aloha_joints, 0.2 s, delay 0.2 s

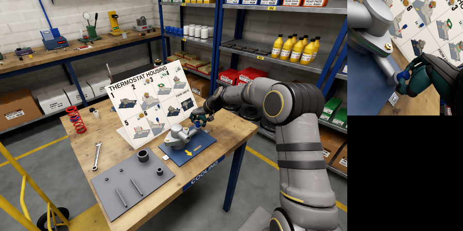R joints 44 37 17 87 28 32 -66, 555 -213 40, 2 -2 -100, 98 20 1, 9, tips 14 24 90, 15 53 91, 6 38 53. Torso joints 512. Base. Camera 96 263 583, 65 -48 -59, -63 -78 -6
[0.771, 0.651, 0.294, 1.511, 0.496, 0.551, -1.151, 0.11, 0.014, 0.024, 0.090, 0.015, 0.053, 0.091, 0.006, 0.038, 0.053, 0.512, 0.000, 0.000, 0.000]

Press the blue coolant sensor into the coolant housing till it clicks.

[0.767, 0.644, 0.289, 1.508, 0.491, 0.565, -1.141, 0.09, 0.014, 0.023, 0.091, 0.015, 0.052, 0.092, 0.006, 0.038, 0.053, 0.512, 0.000, 0.000, 0.000]
